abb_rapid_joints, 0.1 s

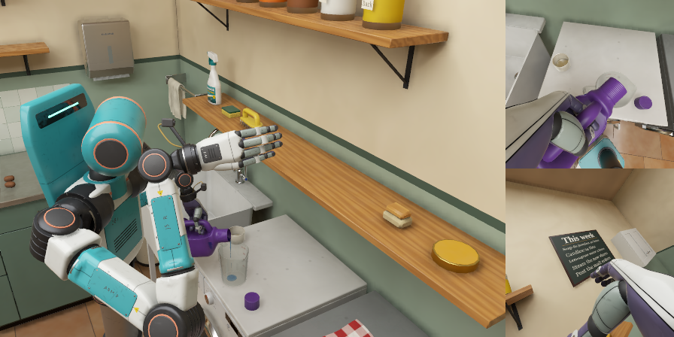R joints 68 16 -22 137 22 -88 100, 435 -12 842, 52 85 -8, 79 -44 43, 93, tips 15 -10 122, 21 103 119, 4 105 123, -13 105 119, -28 101 98. L joints -43 6 64 126 58 -94 49, 93 441 226, 24 -67 -71, -19 -74 64, 0, tips 16 -51 115, 24 -49 118, 6 -37 107, -12 -33 98, -21 -42 100. Torso joints 678. Camera 665 -872 1202, -24 86 -44, 96 27 0
T_ROB_R: MoveAbsJ [68.1,15.9,-21.9,137.1,21.9,-88.2,100.1], vmax, fine, tool0;
T_ROB_R: g_MoveTo 93.1;
T_ROB_R: Set_thumb [14.8,-9.7,122.0];
T_ROB_R: Set_index [21.3,103.4,119.1];
T_ROB_R: Set_middle [3.9,105.1,122.9];
T_ROB_R: Set_ring [-12.6,105.4,119.5];
T_ROB_R: Set_little [-28.4,101.5,98.4];
T_ROB_L: MoveAbsJ [-43.3,6.1,64.4,126.0,58.0,-93.8,49.4], vmax, fine, tool0;
T_ROB_L: g_MoveTo 0.0;
T_ROB_L: Set_thumb [15.8,-51.5,114.5];
T_ROB_L: Set_index [24.2,-49.2,118.3];
T_ROB_L: Set_middle [6.5,-36.5,106.6];
T_ROB_L: Set_ring [-11.9,-32.6,98.0];
T_ROB_L: Set_little [-20.8,-41.6,100.1];
Set_torso [677.9];

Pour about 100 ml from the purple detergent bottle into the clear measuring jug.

T_ROB_R: MoveAbsJ [67.9,16.1,-21.6,137.2,22.1,-88.1,100.1], vmax, fine, tool0;
T_ROB_L: MoveAbsJ [-43.7,7.2,64.0,127.1,56.7,-95.4,51.3], vmax, fine, tool0;
T_ROB_L: Set_thumb [15.5,-62.7,108.3];
T_ROB_L: Set_index [20.5,-39.6,113.5];
T_ROB_L: Set_middle [10.1,-26.5,93.2];
T_ROB_L: Set_ring [-14.2,-24.7,87.7];
T_ROB_L: Set_little [-16.4,-34.3,94.6];
